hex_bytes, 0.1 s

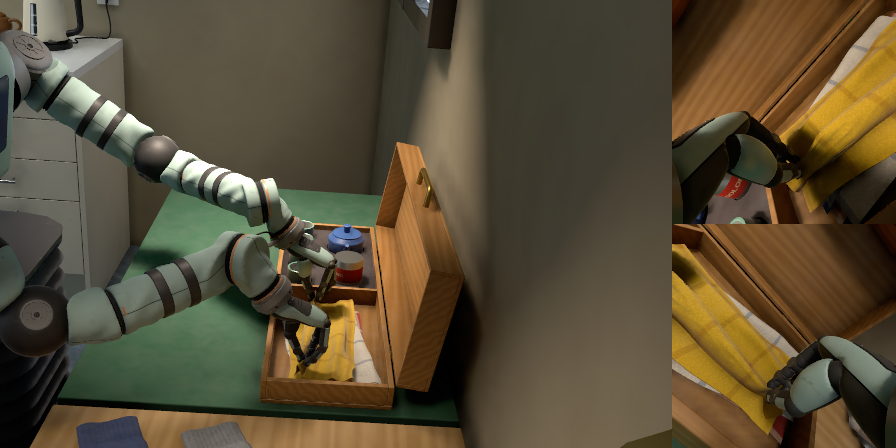R 8 657 992, 7 100 1, 100 -7 0, 0, tips 12 28 104, 18 38 104, 3 36 104. L 17 657 1189, 7 100 0, -100 7 -1, 0, tips 12 -29 105, 18 -40 105, 3 -41 106. Base. Camera 1483, 3 40 92, 100 -8 0

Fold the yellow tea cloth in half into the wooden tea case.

800800800800800800FFF8008008008038128047FC81680B800800800800800800FFF8008108098037ED806800800800800800800
